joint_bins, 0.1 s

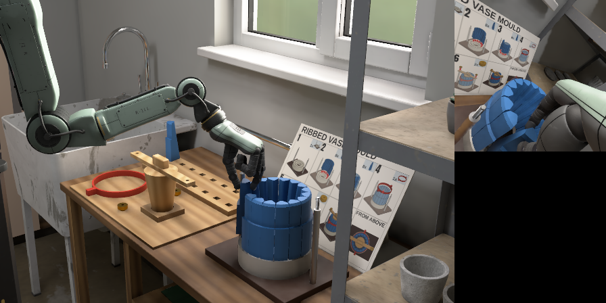R joints 45 2 108 -18 -73 19, 407 -396 225, -6 -9 -99, 41 -91 6, 9, tips 20 36 148, 21 74 150, 8 54 76, -13 52 67. Torso joints 831. Camera -701 -1155 814, 75 56 -35, 59 -80 0

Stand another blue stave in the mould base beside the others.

128 128 128 128 128 128 0 128 128 128 128 128 128 128 128 128 128 128 128 128
